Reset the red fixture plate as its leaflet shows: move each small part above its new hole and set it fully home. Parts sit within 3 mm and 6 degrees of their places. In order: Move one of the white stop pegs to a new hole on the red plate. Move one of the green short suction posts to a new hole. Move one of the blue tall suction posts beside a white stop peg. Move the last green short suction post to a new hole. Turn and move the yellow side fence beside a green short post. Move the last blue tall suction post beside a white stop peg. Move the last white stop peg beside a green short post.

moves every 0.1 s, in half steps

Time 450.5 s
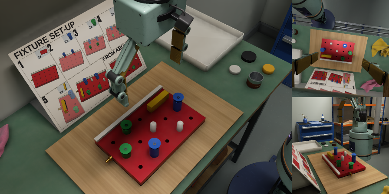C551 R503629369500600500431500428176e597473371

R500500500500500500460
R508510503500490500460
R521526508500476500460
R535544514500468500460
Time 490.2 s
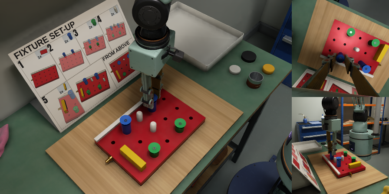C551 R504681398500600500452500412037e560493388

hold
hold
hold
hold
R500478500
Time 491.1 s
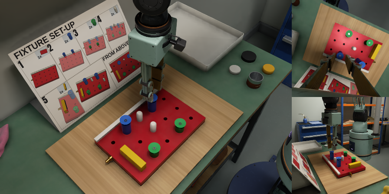C551 R504670397500600500452500412045e570486386

R502464429
R501506414
R504536419
R502566441
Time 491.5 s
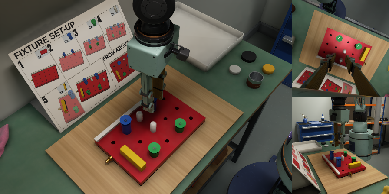C551 R505667382500600502452501412045e571485377

R501582463
R499584484
R500574494
R500552500
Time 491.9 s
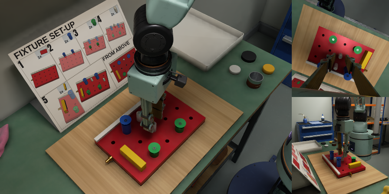C551 R505681377501600501452501412045e558493375

R500532500
hold
R500504500
hold
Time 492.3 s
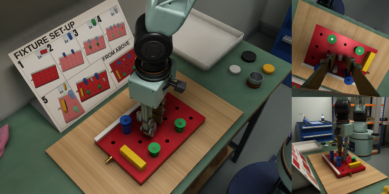C551 R505687377500600500452500412045e554495375

hold
R501500501499500501460
R501500501500500500460
R500500500500500500460
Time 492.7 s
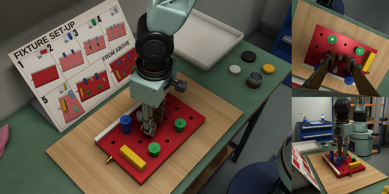C551 R505687377500600500452500412039e555495375

R499502499500500500460
R500500500
hold
hold
hold
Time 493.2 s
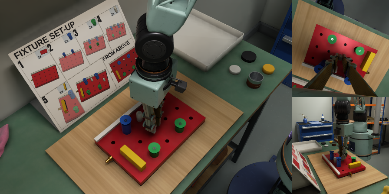C551 R505687377500600500452500412018e555495375

R500484500
R500464500
R503440500
R504432504
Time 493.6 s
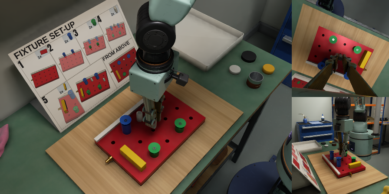C551 R505680377499600500452500412018e560491375

R522440523
R540458545
R556478562
R563496567
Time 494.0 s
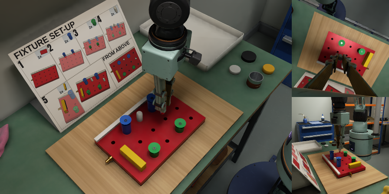C551 R514671386499600499452498412018e572484380

R563516567
R558530561
R544542546
R526546528
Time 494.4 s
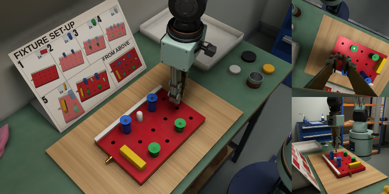C551 R525677398499600498452498412018e573484388

R511536512
R504524504
hold
R500504500
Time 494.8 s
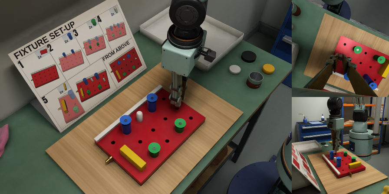C551 R525681399500600500452500412018e569487390

hold
hold
R500508500
R500516500
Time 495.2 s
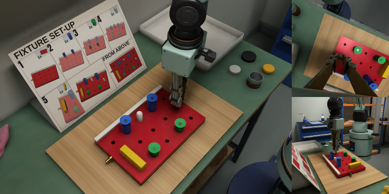C551 R526682399500600500452500412018e568487390

R497522500
R499522499
R500520500
R500518500
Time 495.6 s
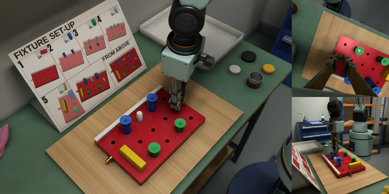C551 R525687399500600500452500412018e563490391

R500512500
hold
hold
R500506500500500500515
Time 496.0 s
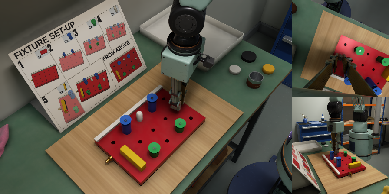C551 R526687399500600500452500412018e563491391

hold
hold
hold
hold
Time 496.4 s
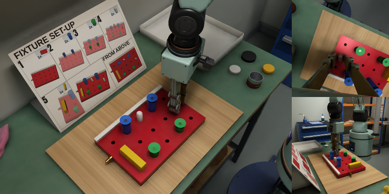C551 R525688399500600500452500412034e562491391

hold
R500486500
R500460500
R500428500
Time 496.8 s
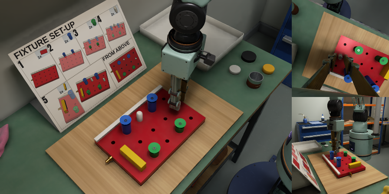C551 R525685399500600500452500412034e566489390

R500404500
R500392500
R500386500
R500396500
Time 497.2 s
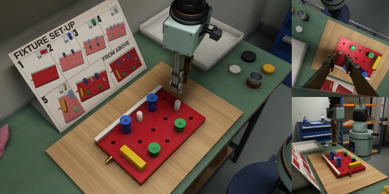C551 R526663399499600500452500412034e586477386

R500412500
R500440500
R499472501
hold
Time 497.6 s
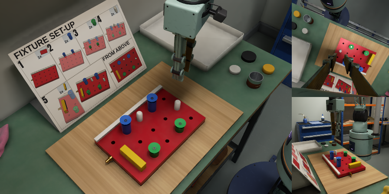C551 R526650399499600500452500412034e598472384

hold
hold
hold
hold
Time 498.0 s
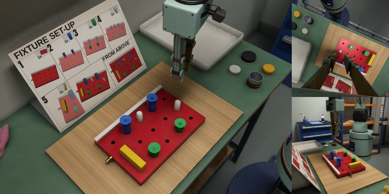C551 R526650399500600500452500412034e598473384

hold
hold
hold
hold
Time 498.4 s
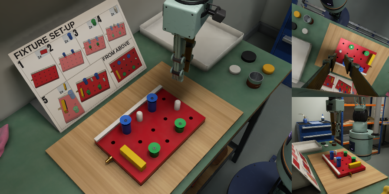C551 R526650399500600500452500412034e598473384

done
